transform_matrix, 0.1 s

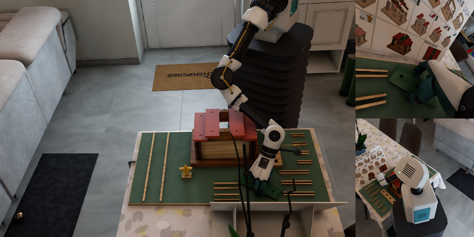R 232 -618 27, 1 -1 -100, -2 -100 1, 57, tips 15 10 124, 24 83 126, 7 81 126, -10 40 66, -21 39 60. Base. Camera 559 -1535 1254, -47 59 -66, 83 55 -9
matrix: 1.000 -0.022 0.009 0.232 -0.022 -1.000 -0.012 -0.618 0.009 0.011 -1.000 0.027; gripper: 0.057; thumb: 0.015 0.010 0.124; index: 0.024 0.083 0.126; middle: 0.007 0.081 0.126; ring: -0.010 0.040 0.066; little: -0.021 0.039 0.060
base: 0.000 0.000 0.000

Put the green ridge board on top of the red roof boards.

matrix: 1.000 -0.023 0.010 0.232 -0.023 -1.000 -0.009 -0.618 0.010 0.008 -1.000 0.026; gripper: 0.039; thumb: 0.016 0.025 0.123; index: 0.023 0.074 0.125; middle: 0.007 0.075 0.124; ring: -0.010 0.040 0.064; little: -0.021 0.039 0.057
